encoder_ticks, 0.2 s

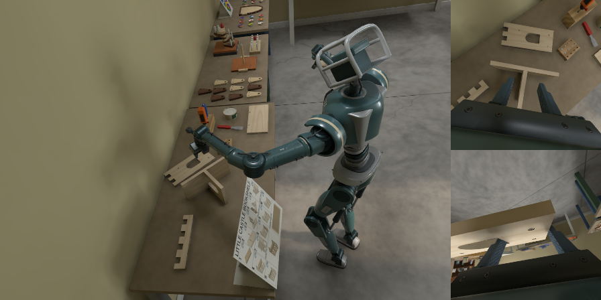R joints 39 43 -3 74 -3 -94 58, 508 -645 276, 14 -70 -70, 98 19 0, 84. L joints 99 69 -95 75 96 -69 -9, 565 477 322, 41 -11 -90, -26 -97 0, 50. Torso joints 493. Base. Camera -417 1116 1386, 57 -46 -68, -74 -66 -17
2496,2542,2016,2894,2010,973,2704,84,3174,2830,970,2900,3140,1259,1941,50,493,0,0,2048

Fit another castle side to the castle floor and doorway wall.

2499,2542,2012,2894,2007,967,2700,74,3173,2831,970,2900,3141,1260,1940,50,493,5,-16,2108
